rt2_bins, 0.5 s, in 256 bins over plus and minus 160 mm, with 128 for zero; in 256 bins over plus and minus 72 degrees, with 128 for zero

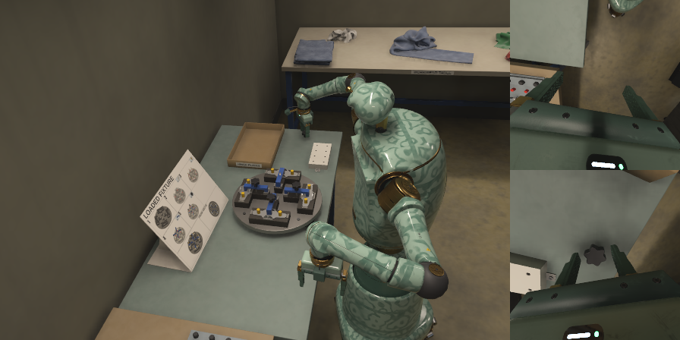R 278 -690 851, -2 -1 -100, 27 -96 0, 56. L 341 451 1045, 0 0 -100, -94 34 0, 110. Base. Camera 453 1275 2126, 4 -79 -61, -100 1 -9

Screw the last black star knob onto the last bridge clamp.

0 128 128 125 128 128 128 243 128 128 128 128 128 128 0 128 128 128
